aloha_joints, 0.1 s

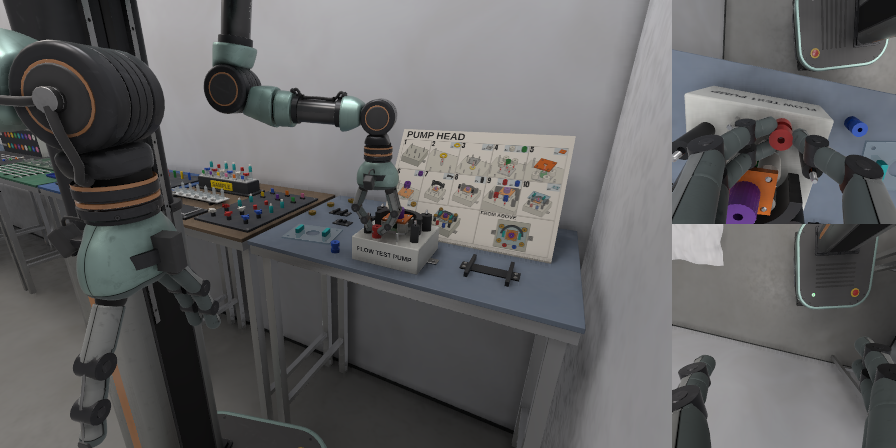R joints -44 19 125 13 -80 -79, 182 -290 137, 0 0 -100, 0 100 0, 126, tips 0 -75 146, 12 74 147, -12 74 147. L joints -16 -2 101 -2 -86 -10, 322 229 89, 0 0 -100, -99 17 0, 12, tips 0 15 144, 12 -14 145, -12 -14 146. Torso joints 945. Base. Camera 412 -512 374, -22 91 -35, 97 23 -2
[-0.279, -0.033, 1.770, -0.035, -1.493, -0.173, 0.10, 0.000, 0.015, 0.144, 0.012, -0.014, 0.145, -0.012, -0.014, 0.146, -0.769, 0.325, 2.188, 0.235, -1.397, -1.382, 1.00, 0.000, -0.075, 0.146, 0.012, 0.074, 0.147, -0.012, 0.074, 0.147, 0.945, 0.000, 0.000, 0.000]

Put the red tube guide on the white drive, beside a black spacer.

[-0.277, -0.034, 1.765, -0.036, -1.490, -0.173, 0.11, 0.000, 0.016, 0.144, 0.012, -0.016, 0.145, -0.012, -0.016, 0.146, -0.769, 0.325, 2.188, 0.235, -1.397, -1.382, 1.00, 0.000, -0.075, 0.146, 0.012, 0.074, 0.147, -0.012, 0.074, 0.147, 0.945, 0.000, 0.000, 0.000]
